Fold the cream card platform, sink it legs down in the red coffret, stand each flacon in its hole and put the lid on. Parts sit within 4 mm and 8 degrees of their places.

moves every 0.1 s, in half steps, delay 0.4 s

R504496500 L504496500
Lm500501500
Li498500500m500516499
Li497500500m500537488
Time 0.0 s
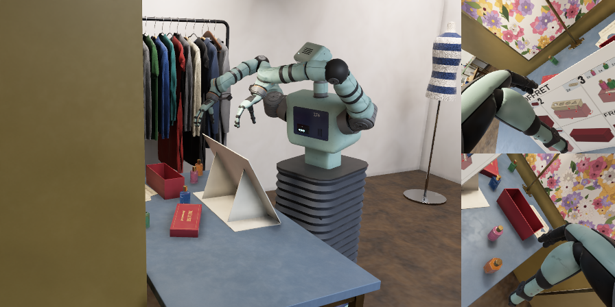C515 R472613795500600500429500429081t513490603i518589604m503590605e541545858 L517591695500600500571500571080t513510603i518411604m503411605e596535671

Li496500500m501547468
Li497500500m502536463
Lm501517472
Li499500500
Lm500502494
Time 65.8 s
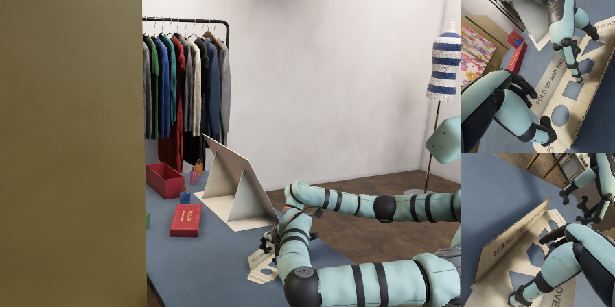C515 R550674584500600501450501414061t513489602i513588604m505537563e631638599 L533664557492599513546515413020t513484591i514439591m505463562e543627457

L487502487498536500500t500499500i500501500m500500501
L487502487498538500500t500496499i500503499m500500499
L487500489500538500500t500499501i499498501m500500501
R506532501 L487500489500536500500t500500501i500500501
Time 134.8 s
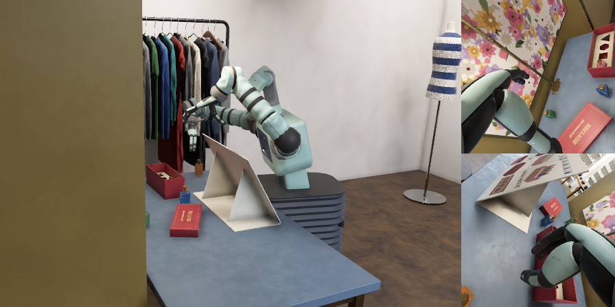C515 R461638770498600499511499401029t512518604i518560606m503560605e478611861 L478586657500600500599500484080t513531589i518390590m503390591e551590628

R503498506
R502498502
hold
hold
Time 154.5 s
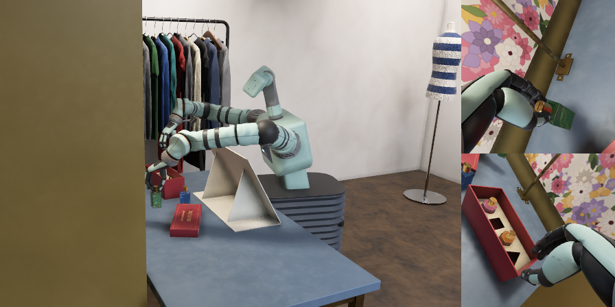C515 R433634760499600498438498422027t513520605i518559605m503559605e469607846 L438641641500600499599500486011t511472604i517448605m504450604e533585633

R513478574502494498500 L535476533500534498500e508502497
R511484553 L535478533502534498500
R505490531502498500500 L533480533502534498500
R503494512 L531482531500532498500
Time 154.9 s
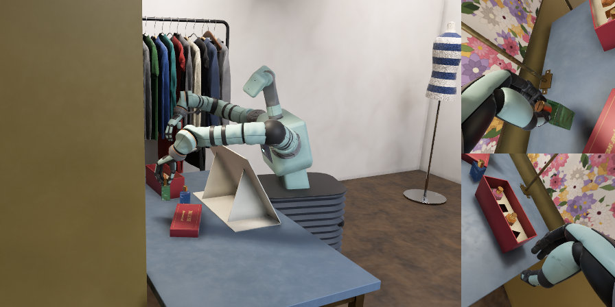C515 R437628781500600499441499419029t513518604i518560605m503560605e480603863 L446637649499600499592500460011t511472604i517448605m504450604e539585632

L526484525500526500500
L518486518500516500500
L513490511500508498500
L508494505502504498500
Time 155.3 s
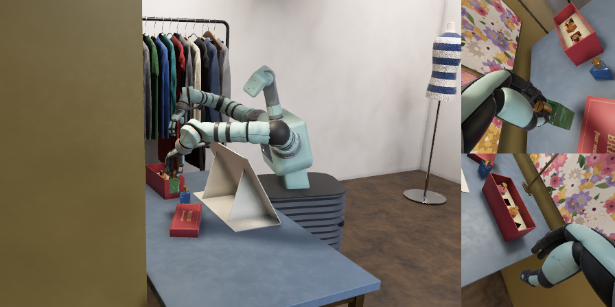C515 R439626791499600500443500418030t513518604i518561605m503561605e488600871 L453632656500600499579500438011t511472604i517448605m504450604e543585631

R502498500 Lt503488496
hold
hold
hold
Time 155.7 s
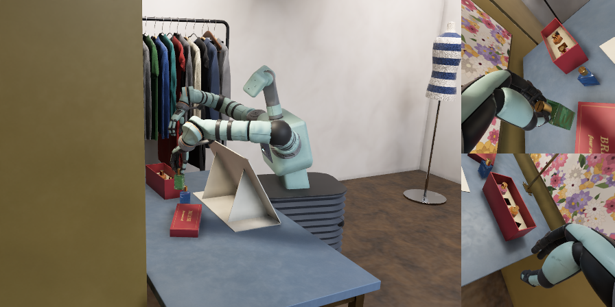C515 R439626791500600500443500418030t513518604i518561605m503561605e489600871 L457630659500600499571499430011t511472604i517448605m504450604e544585630

hold
R504486502e500490498 L502488502e494498499
R504472502e502478496 L504472502500500502500e496492500
R506460501e503470494 L506458501e498480500
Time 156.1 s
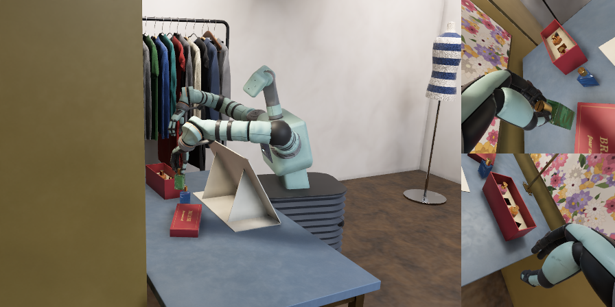C515 R439626791500600500443500418030t513518604i518561605m503561605e489600871 L457631659500600500571500430011t512472604i517448605m504450604e544585630

R506452501500500502500e503464492 L506450501e496474502
R504442502e505456492 L504442502500500502500e496468504
R504452502e503464490 L504452502e494474503
R500456500e503464490 L502456500e494472503
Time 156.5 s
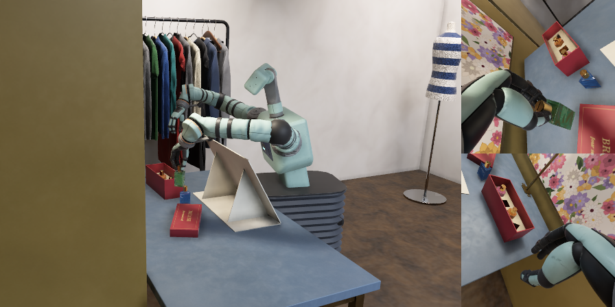C515 R439622791500600500443500418030t513518604i518561605m503561605e489597871 L457627659500600500571500430011t512472604i517448605m504450604e544584630

R500456500e503460490 L500454500e493468505
R502456500e505460492 L500456502e491470505
R502458500e505462492 L502458500e493470505
R502458502e505460492 L502458500e491468507
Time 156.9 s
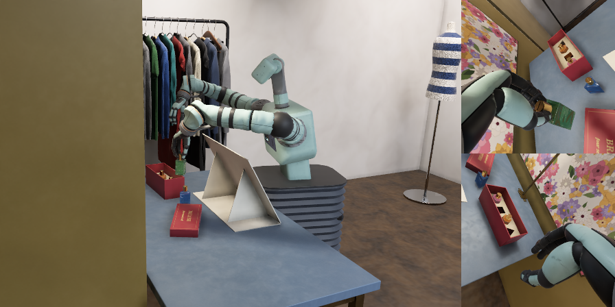C515 R440610791499600500443499418030t513518604i518561605m503561605e491588870 L457615659499600500571500429011t512472604i517448605m504450604e545578630

R502460502e503464492 L502460502498500500500e493474505
R500462500e503466492 L502460502e491478505
R500458500e503462490 L500458502e491476507
R500458500e503462490 L500458500e491476507
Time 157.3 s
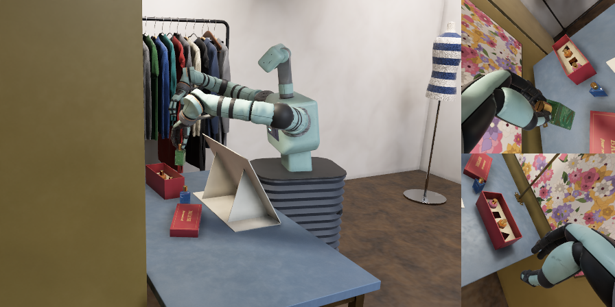C515 R439601791499600500443499418030t513518604i518561605m503561605e492579868 L457606659499600500571501430011t512472604i517448605m504450604e544570631

R502464502500500498500e503464492 L502464500500500500500e491480507
R502476502e501472492 L502476500e491490507
R500490500 L500488502e492504503
Re496500496 L500496502e492508503
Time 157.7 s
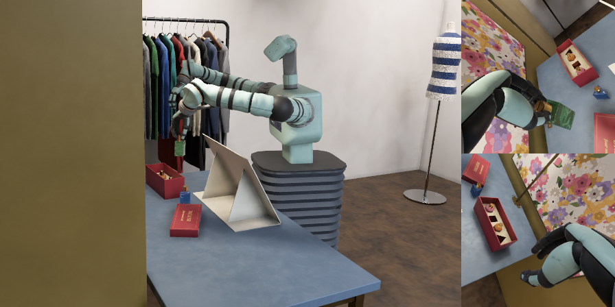C515 R439592791499600500443500418030t513518604i518561605m503561605e494570867 L457597659499600499571500429011t512472604i517448605m504450604e544564633

L500500502500500498500
hold
hold
hold
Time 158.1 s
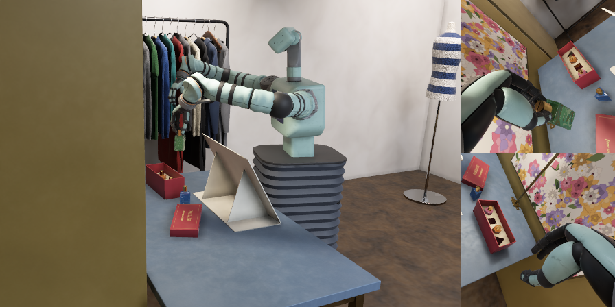C515 R439589791500600500443500418030t513518604i518561605m503561605e494564866 L457594659500600499571500430011t512472604i517448605m504450604e543561633

L504492500 B499500496
B498501486
B496503474
B494504463
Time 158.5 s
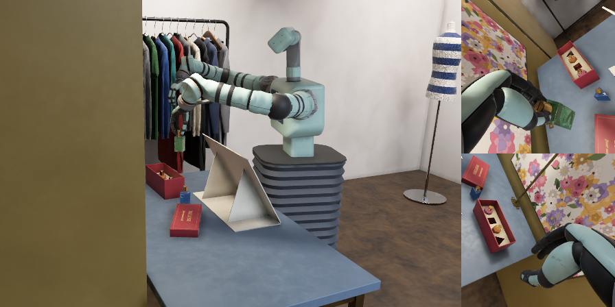C515 R439589791500600500443500418030t513518604i518561605m503561605e494564866 L456594659500600499571499430011t512472604i517448605m504450604e542562633

B493505452
B491507443
B490508436
B489508430
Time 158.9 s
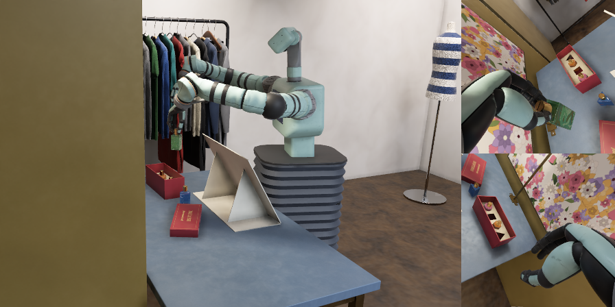C515 R442589798500600500439500421030t513518604i518561605m503561605e500564869 L452594666500600499567499426011t512472604i517448605m504450604e538562635

B489508427
B489508426
B489508426
B489508429
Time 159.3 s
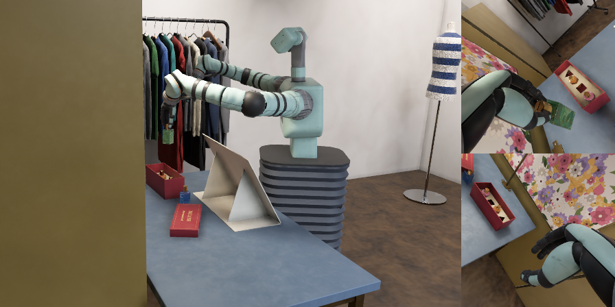C515 R455589819500600500425500434030t513518604i518561605m503561605e523564878 L441593688500600499552499415011t512472604i517448605m504450604e521562641

B490508435
B491507442
B492505450
B494504460
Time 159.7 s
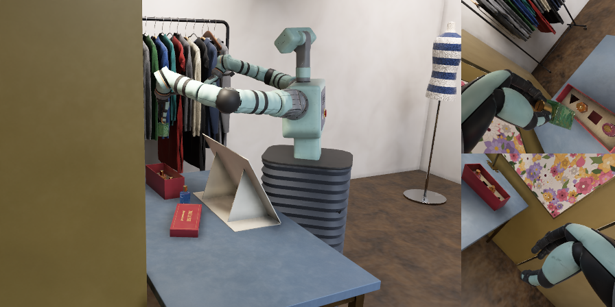C515 R477589843500600500412500452030t513518604i518561605m503561605e557564884 L433593718500600499531499405011t512472604i517448605m504450604e500562654

B496503472
B498502484
hold
hold
